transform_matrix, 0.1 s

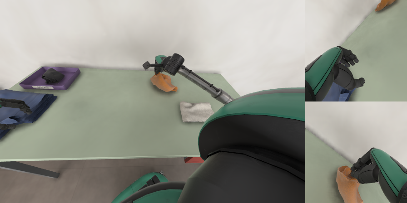R 540 -389 984, 40 -17 -90, 82 -37 44, 0, tips 16 40 124, 22 52 126, 4 50 126, -11 42 119, -28 49 109. L 578 235 928, 14 -21 -97, -56 79 -25, 47, tips 15 -16 124, 21 -78 126, 4 -78 125, -12 -79 121, -28 -80 109. Base. Head -34 41. Camera 123 -48 1295, 53 -42 -73, -56 -83 7
right matrix: 0.406 0.820 0.402 0.540 0.914 -0.368 -0.174 -0.389 0.005 0.438 -0.899 0.984; gripper: 0.000; thumb: 0.016 0.040 0.124; index: 0.022 0.052 0.126; middle: 0.004 0.050 0.126; ring: -0.011 0.042 0.119; little: -0.028 0.049 0.109
left matrix: -0.819 -0.557 0.140 0.578 -0.574 0.791 -0.211 0.235 0.007 -0.253 -0.967 0.928; gripper: 0.047; thumb: 0.015 -0.016 0.124; index: 0.021 -0.078 0.126; middle: 0.004 -0.078 0.125; ring: -0.012 -0.079 0.121; little: -0.028 -0.080 0.109
base: 0.000 0.000 0.000
head: -0.600 0.719

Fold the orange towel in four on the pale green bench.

right matrix: 0.358 0.827 0.434 0.541 0.934 -0.321 -0.158 -0.368 0.009 0.462 -0.887 1.011; thumb: 0.021 0.083 0.098; index: 0.018 0.024 0.111; middle: 0.005 0.037 0.119; ring: -0.011 0.043 0.119; little: -0.028 0.050 0.109
left matrix: -0.819 -0.557 0.140 0.578 -0.574 0.791 -0.211 0.235 0.006 -0.253 -0.967 0.929
